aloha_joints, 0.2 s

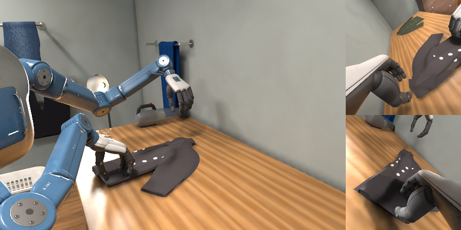R joints 57 -2 -93 117 27 -82 57, 354 316 34, 1 1 -100, 53 85 2, 51, tips 21 30 177, 30 102 178, 6 102 178, -18 103 172, -39 106 155. L joints -8 58 46 89 86 -99 -51, 488 780 186, 1 -1 -100, -82 57 -2, 50, tips 21 -31 177, 29 -103 177, 6 -102 178, -18 -103 173, -39 -105 155. Torso joints 342. Camera 932 -525 572, -32 90 -29, 94 32 -5
[-0.136, 1.020, 0.808, 1.547, 1.494, -1.722, -0.884, 0.37, 0.021, -0.031, 0.177, 0.029, -0.103, 0.177, 0.006, -0.102, 0.178, -0.018, -0.103, 0.173, -0.039, -0.105, 0.155, 0.989, -0.030, -1.627, 2.039, 0.468, -1.424, 0.992, 0.37, 0.021, 0.030, 0.177, 0.030, 0.102, 0.178, 0.006, 0.102, 0.178, -0.018, 0.103, 0.172, -0.039, 0.106, 0.155, 0.342]

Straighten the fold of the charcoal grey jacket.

[-0.136, 1.021, 0.808, 1.547, 1.495, -1.723, -0.883, 0.37, 0.022, -0.031, 0.177, 0.029, -0.102, 0.178, 0.006, -0.102, 0.178, -0.018, -0.103, 0.173, -0.039, -0.105, 0.155, 0.964, -0.027, -1.619, 2.035, 0.452, -1.427, 0.972, 0.37, 0.022, 0.030, 0.177, 0.030, 0.102, 0.178, 0.006, 0.103, 0.178, -0.018, 0.103, 0.172, -0.039, 0.106, 0.155, 0.341]
